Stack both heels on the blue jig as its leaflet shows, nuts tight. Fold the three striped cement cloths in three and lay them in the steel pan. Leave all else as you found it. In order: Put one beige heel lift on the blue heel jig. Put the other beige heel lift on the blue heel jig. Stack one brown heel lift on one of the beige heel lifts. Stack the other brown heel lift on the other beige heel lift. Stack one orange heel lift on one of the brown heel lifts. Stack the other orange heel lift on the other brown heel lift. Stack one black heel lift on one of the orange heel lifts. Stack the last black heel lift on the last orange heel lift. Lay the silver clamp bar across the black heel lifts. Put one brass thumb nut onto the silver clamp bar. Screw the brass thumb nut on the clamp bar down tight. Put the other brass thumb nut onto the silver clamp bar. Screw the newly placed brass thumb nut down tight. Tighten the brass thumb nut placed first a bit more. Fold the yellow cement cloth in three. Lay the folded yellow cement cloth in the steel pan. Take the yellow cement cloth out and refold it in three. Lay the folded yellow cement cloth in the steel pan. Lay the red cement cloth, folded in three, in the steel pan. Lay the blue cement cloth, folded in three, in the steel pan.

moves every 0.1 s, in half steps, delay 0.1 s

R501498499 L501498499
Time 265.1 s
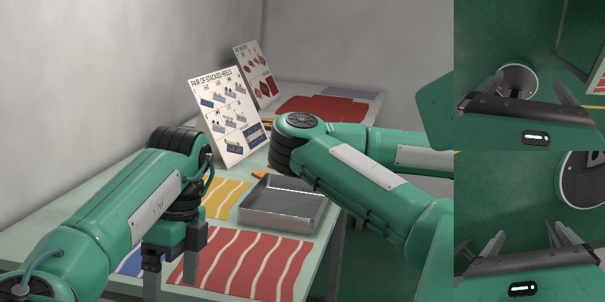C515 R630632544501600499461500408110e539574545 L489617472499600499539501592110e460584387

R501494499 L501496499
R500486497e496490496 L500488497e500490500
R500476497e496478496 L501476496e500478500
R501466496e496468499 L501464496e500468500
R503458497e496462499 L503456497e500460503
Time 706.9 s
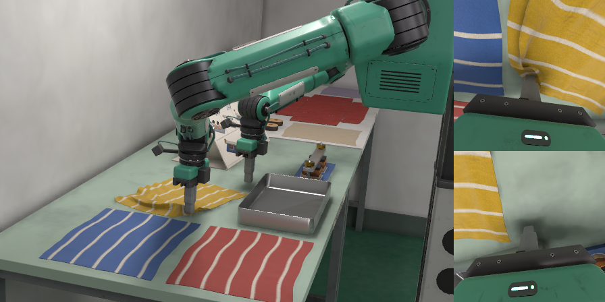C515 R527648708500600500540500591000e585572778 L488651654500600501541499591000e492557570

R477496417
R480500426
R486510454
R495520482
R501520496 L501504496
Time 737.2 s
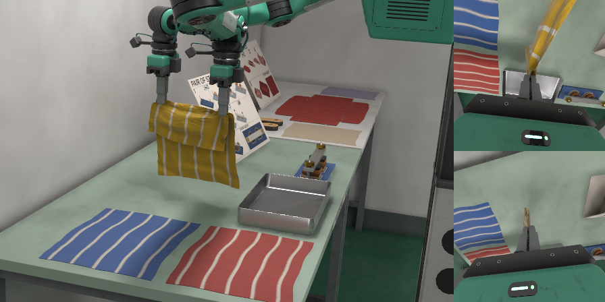C515 R467592696500600501532499595002e542526750 L506591673500600500532500595003e489513585

R548480513500528500500 L522480474500528500500
R553486511500530500500 L520486473500530500500
R557490510499532499500 L522490474500532500500
R561492508499532499500 L523494475500532500500
R563496510501534499500 L523496475500534500500
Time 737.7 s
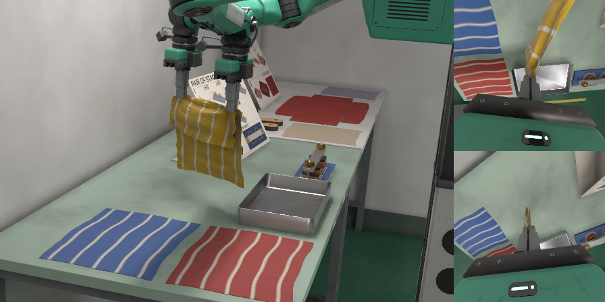C515 R480588700500600500557500582002e551527760 L512587667500600501557499582003e488509581

R563496510501534499500 L523496475500534500500
R564496508500532500500 L522496477500534500500
R567496505500532500500 L523496478500532500500
R571498504501534499500 L523498478500532500500
R571498501501534499500 L524498481500534500500
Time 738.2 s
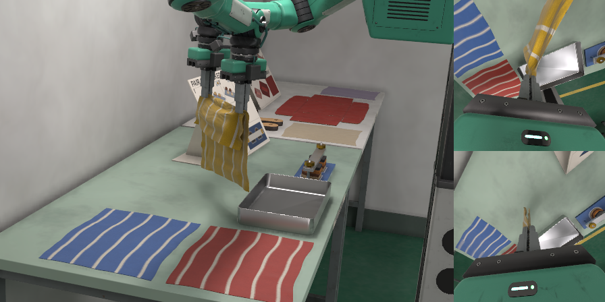C515 R499587702499600501581500558002e565531769 L518586661500600501581499559003e487506577

R572498499500532500500 L524498484500534500500
R574498498499532499500 L524498484500532500500
R574498498499532499500 L525498485500532500500
R574500498501532499500 L524498487500532500500
R572502497501530499500 L522500488500532500500
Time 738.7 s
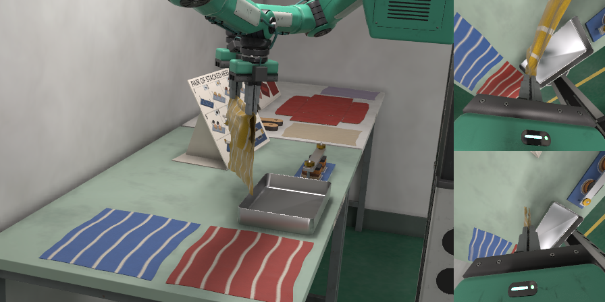C515 R518587702500600500595500531002e577534775 L524586657501600501595499531003e486504576

R568502492500530500500 L521502490500530500500
R566502491500528500500 L521504492500528500500
R565504490501528499500 L521504492500528500500
R563504488501528499500 L522504494500528500500
R562504490500526500500 L520502494500526500500
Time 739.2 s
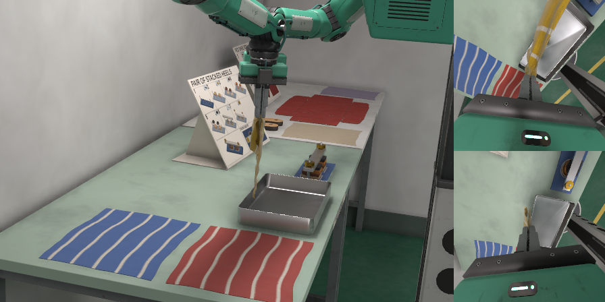C515 R534588701500600500600500507002e586536777 L529587655501600500600499507003e486503578

R558504491500524500500 L517502494500524500500
R544502492500518500500 L515502495501518501500
R528500494501512499500 L511502497501512501500
R514500497 L506500497500506500500
R506500497
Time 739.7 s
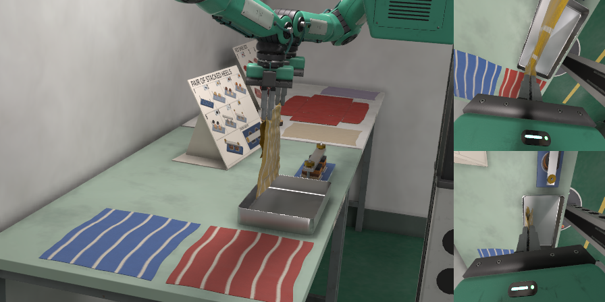C515 R545588699500600501599500490002e594539778 L532588655501600501599500490003e486503580

hold
hold
hold
hold
hold
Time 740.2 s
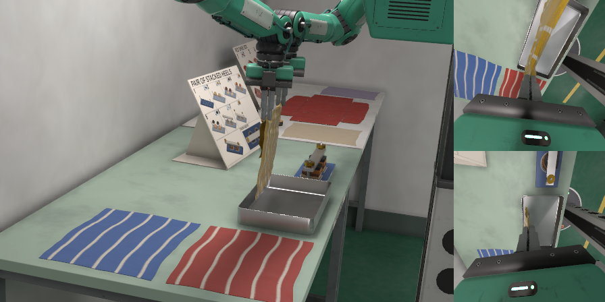C515 R545589699500600501600500490002e594539778 L532588655501600500600499490003e486503580

hold
hold
hold
hold
hold
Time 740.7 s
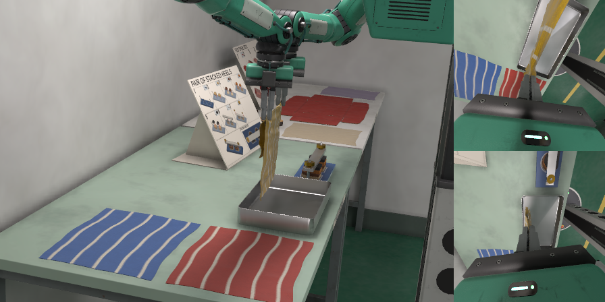C515 R545589699500600501600500490002e594539778 L532588655501600500600499490003e486503580

hold
hold
hold
hold
hold
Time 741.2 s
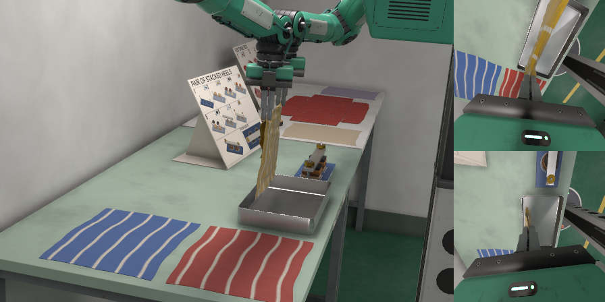C515 R545589699500600501600500490002e594539778 L532588655501600500600499490003e486503580

hold
hold
R503514497 L500514497
R503530497 L499532499
R504546498e508506497 L501546499
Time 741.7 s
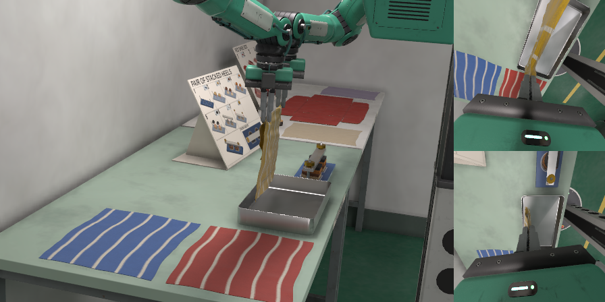C515 R546592699500600500600500490002e595540778 L532592655501600500599499490003e487505580

R506552500e511508497 L503552497
R518552495e517512497 L514550494
R529546489 L529546489
R536540488 L538540486
R541538486 L541538486
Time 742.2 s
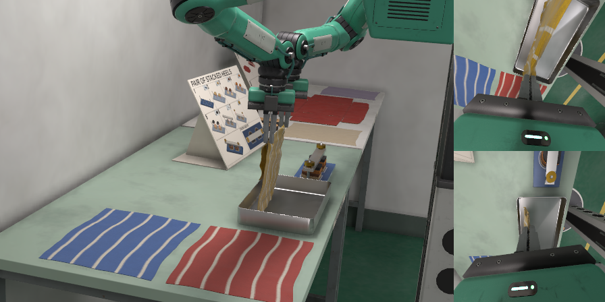C515 R551605698500600500600500490002e600543776 L537605654501600500600499490003e489514582

R542538488 L541538486
R541540489 L541540486
R539538488 L541538486
R539538488 L541536486
R539536488 L539536485
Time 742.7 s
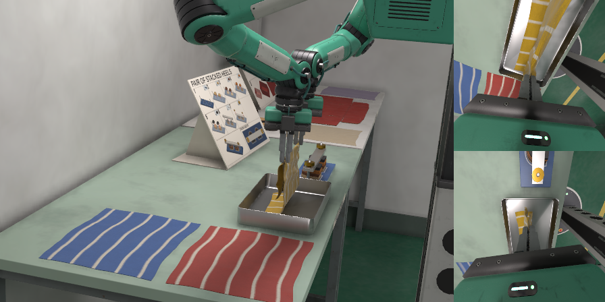C515 R560615695500600500600500490002e606546775 L546614651501600501600499490003e492522584

R541538486e517508494 L539538485
R539536488e514508494 L538536486
R538536489 L536536488
R531530491 L532530489
R525524491 L527524489
